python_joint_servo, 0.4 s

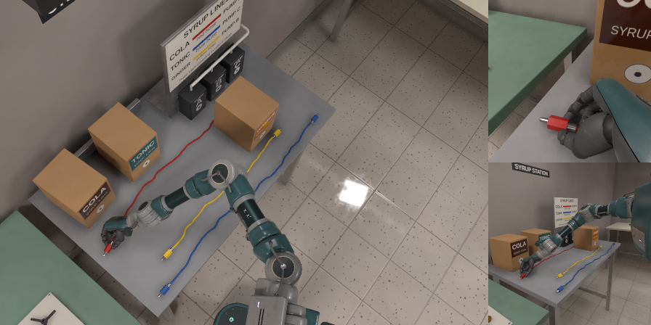R joints 80 49 -119 82 -140 6 -75, 636 -172 14, 9 61 -79, 98 -19 -3, 4, tips 15 33 124, 17 60 124, 6 44 69, -10 40 61, -21 39 55. Torso joints 762. Base. Camera 213 117 1665, 3 -41 -91, -96 -27 9
arm.servo_j([1.401, 0.862, -2.068, 1.435, -2.438, 0.108, -1.313])
arm.gripper.move(0.004)
arm.move_thumb(0.015, 0.033, 0.124)
arm.move_index(0.017, 0.060, 0.124)
arm.move_middle(0.006, 0.044, 0.069)
arm.move_ring(-0.010, 0.040, 0.061)
arm.move_little(-0.021, 0.039, 0.055)
torso.move(0.762)
base.move(0.000, 0.000, 0.000)

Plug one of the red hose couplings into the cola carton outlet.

arm.servo_j([1.412, 0.875, -2.067, 1.456, -2.434, 0.123, -1.312])
arm.gripper.move(0.000)
arm.move_thumb(0.020, 0.064, 0.109)
arm.move_index(0.021, 0.030, 0.110)
arm.move_middle(0.006, 0.044, 0.065)
arm.move_ring(-0.010, 0.041, 0.057)
arm.move_little(-0.021, 0.040, 0.052)
